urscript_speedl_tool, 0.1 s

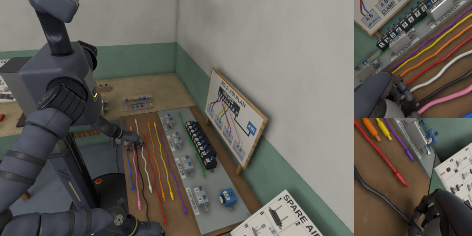R -56 837 254, 15 94 -31, 95 -5 30, 1, tips 18 34 106, 19 57 108, 6 43 67, -10 41 59, -21 41 54. L -209 840 738, 12 99 4, -94 12 -31, 10, tips 18 -29 107, 17 -65 108, 7 -44 74, -10 -40 66, -21 -39 60. Base. Camera 843, 3 63 78, 100 -4 0

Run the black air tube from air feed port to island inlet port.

speedl(in_tool([0.000, 0.000, 0.000, 0.00, 0.00, 0.00]), a=5) # right
rq_move(255) # right
set_thumb([0.000, 0.000, 0.000]) # right
set_index([0.000, 0.000, 0.000]) # right
set_middle([0.000, 0.000, 0.000]) # right
set_ring([0.000, 0.000, 0.000]) # right
set_little([0.000, 0.000, 0.000]) # right
speedl(in_tool([0.000, 0.000, 0.000, 0.00, 0.00, 0.00]), a=5) # left
rq_move(247) # left
set_thumb([0.000, 0.000, 0.000]) # left
set_index([0.000, 0.000, 0.000]) # left
set_middle([0.000, 0.000, 0.000]) # left
set_ring([0.000, 0.000, 0.000]) # left
set_little([0.000, 0.000, 0.000]) # left
set_base([0.000, 0.000, 0.00])
